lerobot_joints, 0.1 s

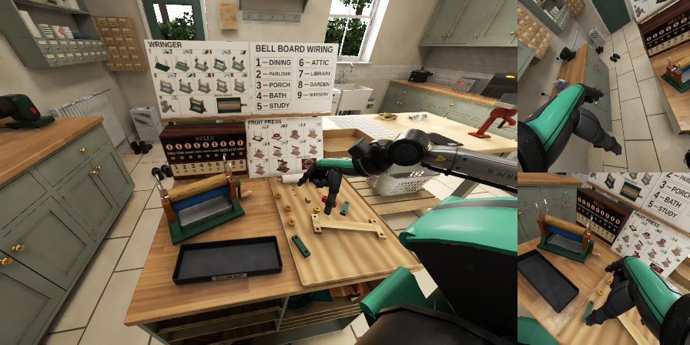R joints 86 125 -84 143 -85 46 -153, 308 -336 255, 4 33 -94, 100 -8 1, 68, tips 15 -10 123, 16 102 125, 6 43 74, -10 40 66, -21 39 60. L joints 7 120 25 104 113 -74 26, 419 338 505, 0 0 -100, -100 0 0, 96, tips 15 12 123, 21 -106 124, 4 -106 125, -13 -107 122, -28 -104 102. Torso joints 359. Base. Head -29 35. Camera 89 -43 572, 70 -40 -59, -49 -87 1
{"right_j1.pos": 85.9, "right_j2.pos": 125.5, "right_j3.pos": -83.7, "right_j4.pos": 142.5, "right_j5.pos": -84.7, "right_j6.pos": 46.5, "right_j7.pos": -152.7, "right_grip.pos": 71, "right_thumb_x.pos": 15.1, "right_thumb_y.pos": -10.2, "right_thumb_z.pos": 123.4, "right_index_x.pos": 15.5, "right_index_y.pos": 102.0, "right_index_z.pos": 125.0, "right_middle_x.pos": 6.3, "right_middle_y.pos": 43.2, "right_middle_z.pos": 73.8, "right_ring_x.pos": -10.1, "right_ring_y.pos": 40.4, "right_ring_z.pos": 66.0, "right_little_x.pos": -21.0, "right_little_y.pos": 39.1, "right_little_z.pos": 59.7, "left_j1.pos": 7.2, "left_j2.pos": 120.3, "left_j3.pos": 24.6, "left_j4.pos": 104.4, "left_j5.pos": 113.1, "left_j6.pos": -74.5, "left_j7.pos": 25.7, "left_grip.pos": 100, "left_thumb_x.pos": 15.0, "left_thumb_y.pos": 12.0, "left_thumb_z.pos": 123.1, "left_index_x.pos": 21.1, "left_index_y.pos": -105.7, "left_index_z.pos": 124.2, "left_middle_x.pos": 4.0, "left_middle_y.pos": -106.2, "left_middle_z.pos": 125.3, "left_ring_x.pos": -12.5, "left_ring_y.pos": -106.9, "left_ring_z.pos": 121.5, "left_little_x.pos": -28.1, "left_little_y.pos": -104.4, "left_little_z.pos": 102.2, "t1.pos": 358.7, "forward.pos": 0.0, "left.pos": 0.0, "turn_left.pos": 0.0, "pan.pos": -29.3, "tilt.pos": 34.9}

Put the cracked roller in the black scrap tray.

{"right_j1.pos": 83.6, "right_j2.pos": 116.5, "right_j3.pos": -80.3, "right_j4.pos": 141.7, "right_j5.pos": -92.3, "right_j6.pos": 48.0, "right_j7.pos": -142.2, "right_grip.pos": 70, "right_thumb_x.pos": 14.6, "right_thumb_y.pos": -9.5, "right_thumb_z.pos": 123.9, "right_index_x.pos": 15.7, "right_index_y.pos": 103.4, "right_index_z.pos": 124.4, "right_middle_x.pos": 6.4, "right_middle_y.pos": 43.2, "right_middle_z.pos": 73.8, "right_ring_x.pos": -10.1, "right_ring_y.pos": 40.5, "right_ring_z.pos": 65.8, "right_little_x.pos": -21.1, "right_little_y.pos": 39.4, "right_little_z.pos": 59.5, "left_j1.pos": 7.1, "left_j2.pos": 120.4, "left_j3.pos": 24.6, "left_j4.pos": 104.3, "left_j5.pos": 113.1, "left_j6.pos": -74.4, "left_j7.pos": 25.7, "left_grip.pos": 100, "left_thumb_x.pos": 15.0, "left_thumb_y.pos": 12.0, "left_thumb_z.pos": 123.1, "left_index_x.pos": 21.1, "left_index_y.pos": -105.6, "left_index_z.pos": 124.2, "left_middle_x.pos": 4.0, "left_middle_y.pos": -106.2, "left_middle_z.pos": 125.3, "left_ring_x.pos": -12.5, "left_ring_y.pos": -106.9, "left_ring_z.pos": 121.5, "left_little_x.pos": -28.1, "left_little_y.pos": -104.4, "left_little_z.pos": 102.2, "t1.pos": 358.7, "forward.pos": -0.2, "left.pos": 0.1, "turn_left.pos": 0.0, "pan.pos": -29.3, "tilt.pos": 34.9}
